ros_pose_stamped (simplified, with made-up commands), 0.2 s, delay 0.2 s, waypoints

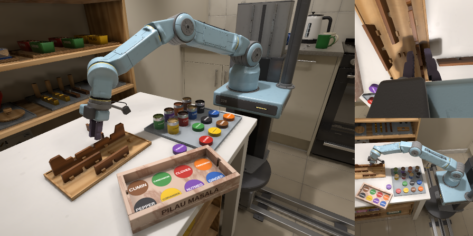R 784 -228 67, 34 -1 -94, -3 -100 0, 20. Base. Camera 1078 298 400, -72 -52 -46, -56 82 -3
pose: {position: {x: 0.7838, y: -0.2278, z: 0.0675}, orientation: {x: 0.984, y: -0.016, z: 0.175, w: 0.001}}
gripper: {position: 0.0199}
base: {forward: 0.0000, left: 0.0000, turn_left: 0.000}

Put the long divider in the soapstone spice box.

pose: {position: {x: 0.7851, y: -0.2284, z: 0.0665}, orientation: {x: 0.984, y: -0.016, z: 0.175, w: 0.001}}
base: {forward: 0.0000, left: 0.0005, turn_left: 0.000}
